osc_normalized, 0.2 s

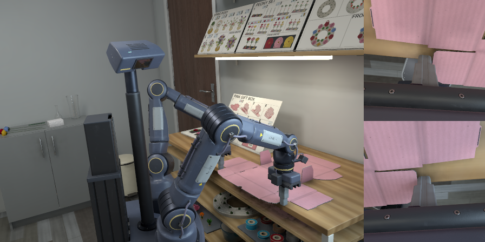R 452 -186 12, 0 0 -100, 27 -96 0, 0. L 345 197 12, 0 0 -100, 27 -96 0, 0. Base. Camera -62 -1096 579, 18 96 -24, 98 -20 -8

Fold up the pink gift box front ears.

[-0.001, 0.015, 0.029, 0.000, 0.000, 0.000, 0.99, 0.007, -0.014, 0.027, 0.000, 0.000, 0.000, 1.00, 0.000, 0.000, 0.000]
